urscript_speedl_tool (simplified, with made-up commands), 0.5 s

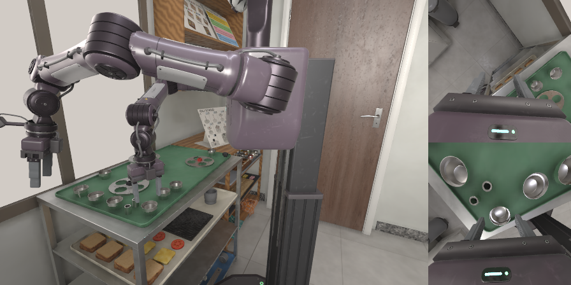R -228 389 693, -1 100 2, 78 0 62, 68. L -473 260 557, -17 99 -5, -29 0 96, 64. Base. Camera 464, 0 27 96, 100 -1 0

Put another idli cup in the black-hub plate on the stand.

right: speedl(in_tool([-0.007, 0.002, 0.018, 0.00, -0.03, 0.07]), a=5)
right: rq_move(98)
left: speedl(in_tool([0.000, 0.000, 0.000, 0.00, 0.00, 0.00]), a=5)
left: rq_move(107)
set_base([0.000, 0.000, 0.000])
